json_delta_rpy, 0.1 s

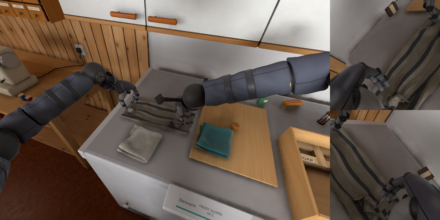R 565 -42 75, -1 0 -100, 100 3 -1, 37, tips 15 21 124, 23 73 125, 7 73 125, -10 40 66, -21 39 59. L 644 184 73, 0 0 -100, -78 63 0, 37, tips 15 -21 124, 24 -72 125, 6 -73 125, -10 -40 66, -21 -39 60. Base. Head 0 45. Camera 131 34 542, 71 -2 -71, 0 -100 2

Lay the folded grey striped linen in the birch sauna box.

{"right": {"position": {"x": -3.1, "y": 6.9, "z": -9.7}, "rotation": {"roll": 0.0, "pitch": -1.5, "yaw": -0.5}, "grip": 0.51, "thumb": {"thumb_x": 0.1, "thumb_y": -9.1, "thumb_z": 0.0}, "index": {"index_x": 0.1, "index_y": 8.7, "index_z": -0.2}, "middle": {"middle_x": 0.2, "middle_y": 8.5, "middle_z": -0.6}}, "left": {"position": {"x": -5.5, "y": -2.4, "z": -9.6}, "rotation": {"roll": -0.6, "pitch": -1.1, "yaw": 0.1}, "grip": 0.51, "thumb": {"thumb_x": 0.0, "thumb_y": 9.1, "thumb_z": 0.0}, "index": {"index_x": 0.0, "index_y": -9.0, "index_z": 0.0}, "middle": {"middle_x": 0.0, "middle_y": -9.2, "middle_z": 0.1}}}
